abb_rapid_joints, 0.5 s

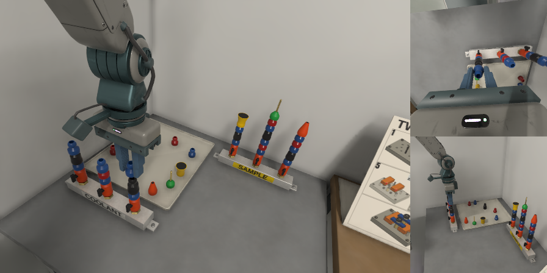R joints -13 14 -7 132 2 34 13, 409 37 999, -1 -1 -100, 16 99 -1, 24. Torso joints 580. Base. Camera 133 -151 1335, 79 14 -60, 27 -95 14
MoveAbsJ [-12.8,13.6,-7.1,132.4,2.0,34.5,13.3], vmax, fine, tool0;
g_MoveTo 24.5;
Set_torso [580.0];
Set_base [0.0,0.0,0.0];

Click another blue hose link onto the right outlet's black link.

MoveAbsJ [-11.8,16.3,-6.5,133.3,3.3,30.7,11.8], vmax, fine, tool0;
g_MoveTo 0.2;
Set_base [-0.1,0.0,0.0];
